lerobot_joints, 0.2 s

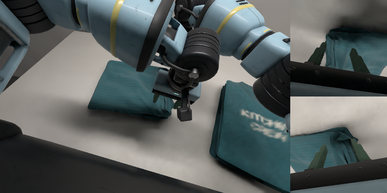R joints 121 -3 -83 43 -91 86 -138, 651 30 888, 5 17 -98, 8 -98 -16, 60. L joints 141 8 -105 106 -82 83 93, 438 7 890, 13 16 -98, 1 99 16, 60. Torso joints 341. Base. Head 14 54. Camera 206 18 1232, 56 14 -81, 25 -97 0
{"right_j1.pos": 120.9, "right_j2.pos": -3.3, "right_j3.pos": -82.8, "right_j4.pos": 42.7, "right_j5.pos": -91.0, "right_j6.pos": 85.6, "right_j7.pos": -138.5, "right_grip.pos": 54, "left_j1.pos": 140.5, "left_j2.pos": 8.4, "left_j3.pos": -105.5, "left_j4.pos": 105.5, "left_j5.pos": -82.0, "left_j6.pos": 82.9, "left_j7.pos": 92.8, "left_grip.pos": 55, "t1.pos": 341.4, "forward.pos": 0.0, "left.pos": 0.0, "turn_left.pos": 0.0, "pan.pos": 14.4, "tilt.pos": 54.4}

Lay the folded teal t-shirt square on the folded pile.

{"right_j1.pos": 120.1, "right_j2.pos": -3.2, "right_j3.pos": -83.0, "right_j4.pos": 42.0, "right_j5.pos": -90.9, "right_j6.pos": 85.5, "right_j7.pos": -139.7, "right_grip.pos": 45, "left_j1.pos": 139.2, "left_j2.pos": 7.9, "left_j3.pos": -105.9, "left_j4.pos": 104.0, "left_j5.pos": -82.0, "left_j6.pos": 82.5, "left_j7.pos": 92.8, "left_grip.pos": 45, "t1.pos": 341.4, "forward.pos": -0.2, "left.pos": -0.1, "turn_left.pos": 0.0, "pan.pos": 14.3, "tilt.pos": 54.4}
